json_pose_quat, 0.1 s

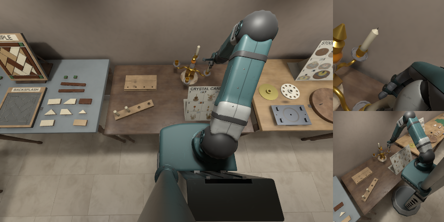R 647 -149 228, 0 2 -100, 96 -30 -1, 14, tips 15 29 124, 24 57 125, 6 60 125. Base. Head 0 69. Camera -4 173 988, 36 0 -93, 0 -100 0
{"arm": {"position": [0.647, -0.149, 0.228], "rotation": [0.009, -0.805, -0.593, -0.005], "gripper": 0.014, "thumb": [0.015, 0.029, 0.124], "index": [0.024, 0.057, 0.125], "middle": [0.006, 0.060, 0.125]}, "base": [0.000, 0.000, 0.000], "head": [0.000, 1.200]}

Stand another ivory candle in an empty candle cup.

{"arm": {"rotation": [0.010, -0.805, -0.594, -0.005], "gripper": 0.018, "thumb": [0.015, 0.026, 0.124], "index": [0.024, 0.060, 0.125], "middle": [0.006, 0.063, 0.125]}, "head": [0.000, 1.198]}
